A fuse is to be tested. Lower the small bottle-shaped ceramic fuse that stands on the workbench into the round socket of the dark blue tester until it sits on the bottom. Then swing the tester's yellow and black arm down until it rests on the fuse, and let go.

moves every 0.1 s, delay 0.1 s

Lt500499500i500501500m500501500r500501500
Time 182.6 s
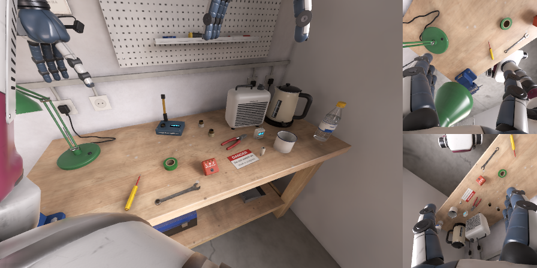C536 R521499327500600500408500540126t500425645i523574647m500574647r477574647e554480265 L407527355500600500592500460126t500576645i523426647m500426647r477426647e461468296

R503500499 L504501500500501500500t500491500i500509500m500509500r500509500
R508500496 L509503501501502500500t500488500i500512500m500512500r500512500
R518500492 L521507502502503499500t500489500i500511500m500511500r500511500
R528500487 L534511503502504499500t500491500i500511500m500511500r500511500
R536500484 L545515504502505499500t500493500i500511500m500511500r500511500
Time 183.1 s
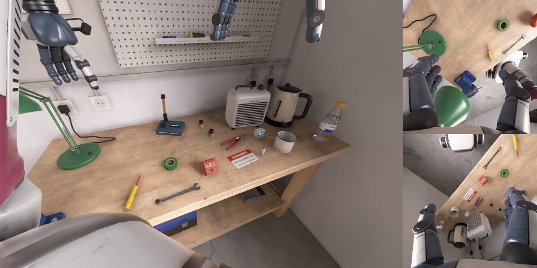C536 R526499325500600500408500540126t500425645i523574647m500574647r477574647e559478264 L413530355501600502590500457109t500564645i523438647m500438647r477438647e464468295

R539499483 L550517505502505499500t500494500i500511500m500511500r500511500
R539499482 L552518505502505499500t500494500i500511500m500511500r500511500
R539500482 L552518506502505498500t500493500i500511500m500511500r500511500
R539500483 L553518506503506498500t500492499i500511500m500511500r500511500e518501485
R539500483 L553519505503506498500t500491499i500511500m500511500r500511500e506494481
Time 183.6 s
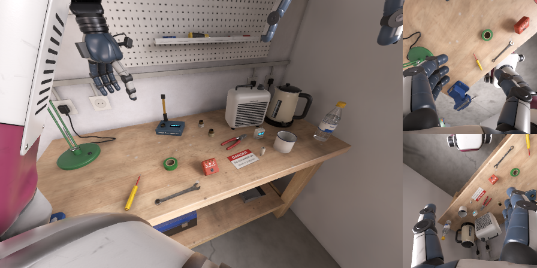C536 R548499315500600500408500540126t500425645i523574647m500574647r477574647e583474252 L442540359503600505585500448081t500555646i523456647m500456647r477456647e480471288

R534500484 L552518504503507498500t500491500i500510500m500510500r500510500e496490481
R528500487 L552517505503507497500t500490500i500505500m500505500r500505500e494492486
R520500491 L552518506503507497500t500490500i500504500m500504500r500504500e495495492
R513500495 L553519507503507497500t500490500e497497496
R507499497 L553518506503507497500t500495500i500501500m500501500r500501500e497498500
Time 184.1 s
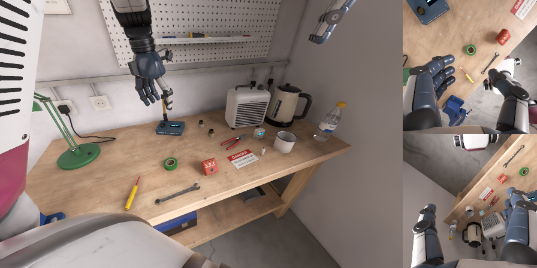C536 R561499309500600500408500540126t500425645i523574647m500574647r477574647e594475245 L470549362507599510578501437060t500542645i523465647m500465647r477465647e479468282

L552518505503507497500t500494499i500505499m500505499r500505499e501501503
L552518506503507496500t500496500i500501500m500501500r500501500e500503506
L552519506503508496500t500493499i500504499m500504499r500504499e498504510
L552518506503508497500t500484497i500507499m500507499r500507499e498504513
R500500500 L552517506503508497500t500499500i500499500m500499500r500499500e499506516
